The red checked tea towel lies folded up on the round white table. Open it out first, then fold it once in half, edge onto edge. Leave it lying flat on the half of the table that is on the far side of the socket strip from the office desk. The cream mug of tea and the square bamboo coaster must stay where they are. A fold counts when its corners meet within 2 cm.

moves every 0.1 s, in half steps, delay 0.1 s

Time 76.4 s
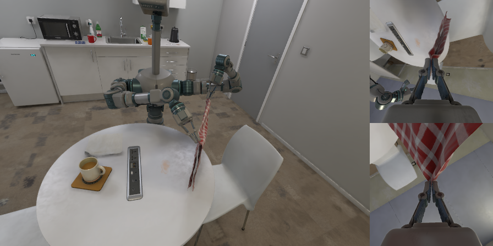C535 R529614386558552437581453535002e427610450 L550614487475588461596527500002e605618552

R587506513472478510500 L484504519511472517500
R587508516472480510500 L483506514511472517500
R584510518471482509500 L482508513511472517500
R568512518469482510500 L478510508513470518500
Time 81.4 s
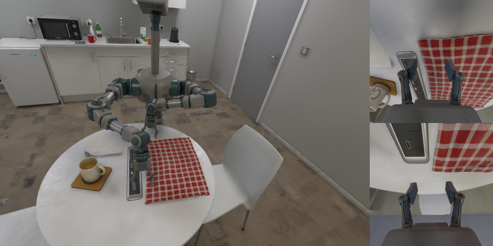C535 R473677373511589456596501526068e403626445 L466681465489599494599511507068e550610475

R479474531507502502500 L601492477485544504500
R477474532507502502504 L601492477485544504504e601516569
R476476531507502502500 L601494477485542504500
R475476529507502499503 L601494474484542506504
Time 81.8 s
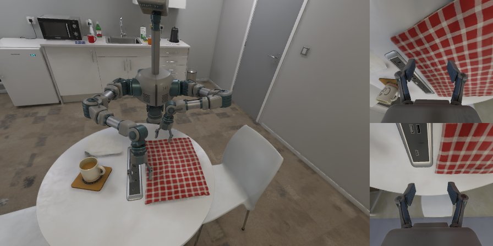C535 R468672378509591460597501524076e397623445 L488680459481597487595515473075e575614488

R473474530507504499500 L600494476484544506500
R475474532507504502504 L600494476485544504504
R476474531507502502500 L600492476485542504500e553526578
R475476529507502502504 L598494477485544507504e542524572
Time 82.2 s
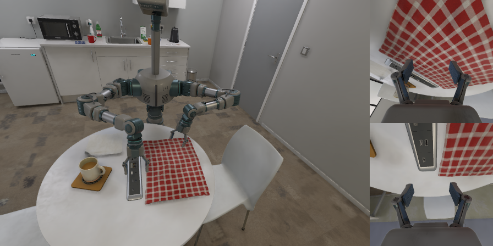C535 R463667385508593464598500522084e390620447 L511679453471594483580515442084e593621507

R473476530508502501500 L598494477484544506500e532524562
R475476529508504501504 L600492476484544506504e523520552
R476474531506504500500 L598490477484544506500
R473478530507502502503 L595494480484542506503
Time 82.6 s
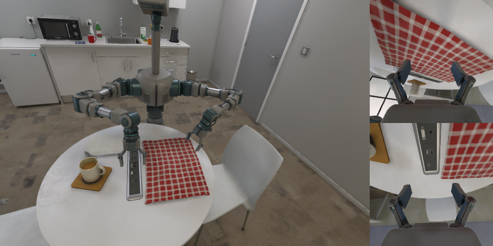C535 R458662391506595469598500520092e385617448 L533678447461590484557510418092e601626522

R475480526507502502500 L588494478485538504500
R480480522506502500500 L577494479487534503500
R484484519 L552494487491526502500
R489488512503502500500 L530494493493516501500
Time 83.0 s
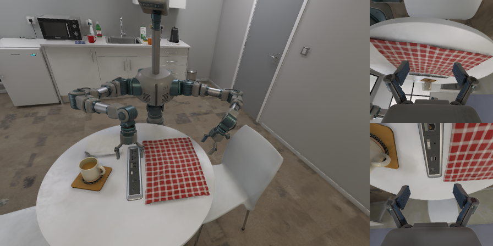C535 R453659397505596473598500519095e380615450 L553677442452587487531503405095e602629527

L512496498
R497498503
R497498503
hold
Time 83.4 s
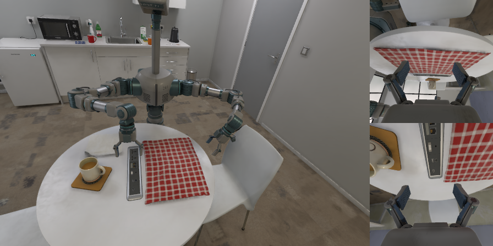C535 R452657398505597474598500518095e379615450 L558677441451586488524500403095e602630527

hold
hold
L496496501
R496498501 L494494500
hold
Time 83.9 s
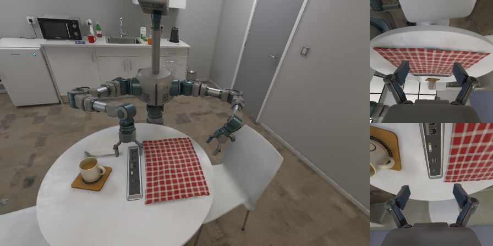C535 R452657398505597474598500518095e379615450 L557677441451586488524500403095e602629527

hold
hold
hold
hold
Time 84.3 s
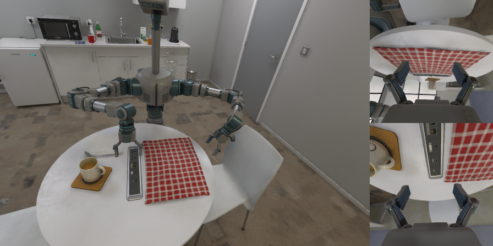C535 R452658398505597474598500518095e379615450 L557677441451586488524500403095e602629527

hold
hold
hold
hold
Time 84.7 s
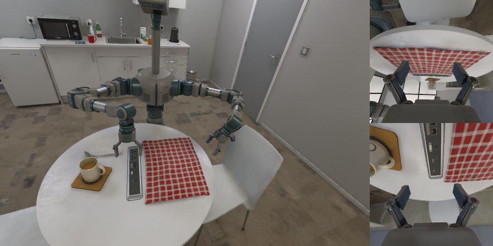C535 R452658398505597474598500518095e379615450 L557677441451586488524500403095e602629527

done
